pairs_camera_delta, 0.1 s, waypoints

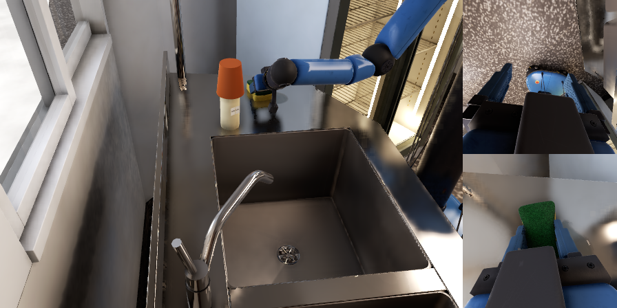R 98 -223 1265, -21 2 98, 96 -17 21, 50. L 752 152 644, 0 77 64, -90 -28 34, 94. Camera 961, 0 -77 -64

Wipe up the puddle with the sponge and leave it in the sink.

R: position x=+47 y=+22 z=-21 rotation rx=-0.5 ry=-0.2 rz=-0.3 grip=-1 | L: position x=-1 y=+0 z=-1
